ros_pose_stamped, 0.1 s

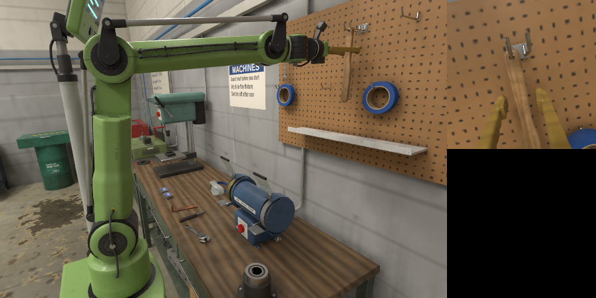R 920 -121 833, 100 -3 -2, -3 -100 0, 46. Camera 41 -761 744, 45 86 -26, 88 -48 -5
pose: {position: {x: 0.9199, y: -0.1215, z: 0.8328}, orientation: {x: 0.714, y: -0.011, z: 0.700, w: 0.011}}
gripper: {position: 0.0464}

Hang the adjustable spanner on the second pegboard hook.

pose: {position: {x: 0.9145, y: -0.1195, z: 0.8315}, orientation: {x: 0.713, y: -0.008, z: 0.701, w: 0.010}}
